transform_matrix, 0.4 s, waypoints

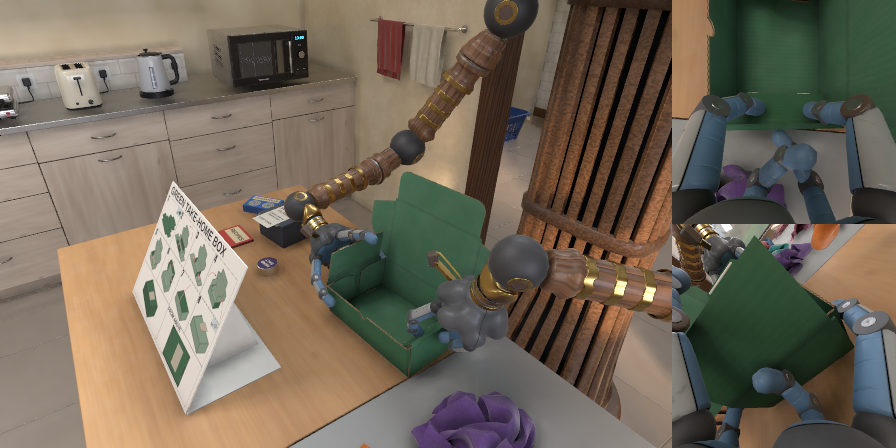R 616 -110 852, -7 94 -33, 3 -33 -94, 97, tips 0 -141 158, 94 -2 181, 0 -24 115, -98 0 178. L 586 129 864, -5 -43 -90, -60 -71 37, 4, tips 0 50 178, 51 3 178, 0 26 114, 6 -4 166. Base. Camera 1097 553 1487, -46 -74 -50, -85 53 -1
right matrix: 0.998 0.025 -0.065 0.616 0.070 -0.331 0.941 -0.110 0.002 -0.943 -0.332 0.852; gripper: 0.097; thumb: 0.000 -0.141 0.158; index: 0.094 -0.002 0.181; middle: 0.000 -0.024 0.115; ring: -0.098 0.000 0.178
left matrix: 0.796 -0.603 -0.049 0.586 -0.562 -0.706 -0.431 0.129 0.225 0.371 -0.901 0.864; gripper: 0.004; thumb: 0.000 0.050 0.178; index: 0.051 0.003 0.178; middle: 0.000 0.026 0.114; ring: 0.006 -0.004 0.166
base: 0.000 0.000 0.000

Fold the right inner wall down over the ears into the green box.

right matrix: 0.997 0.029 -0.067 0.616 0.073 -0.331 0.941 -0.109 0.005 -0.943 -0.332 0.851; gripper: 0.093; index: 0.106 0.003 0.177; middle: 0.001 -0.030 0.108; ring: -0.089 0.000 0.179
left matrix: 0.771 -0.607 -0.193 0.581 -0.630 -0.771 -0.089 0.125 -0.095 0.191 -0.977 0.854; gripper: 0.012; thumb: 0.000 0.056 0.179; index: 0.059 -0.010 0.179; ring: 0.002 0.008 0.168
base: 0.000 0.000 -0.001
